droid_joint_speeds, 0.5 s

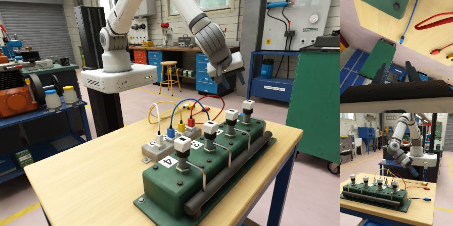R joints 6 50 85 53 62 23, 686 95 174, 4 70 -71, -88 -32 -36, 46. Torso joints 569. Base. Camera 1015 -579 357, -65 66 -38, 72 69 -5

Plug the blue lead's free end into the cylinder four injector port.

[-0.13, 0.19, -0.07, 0.12, -0.15, 0.72, 0.58, 0.000, 0.000, 0.000, 0.000]
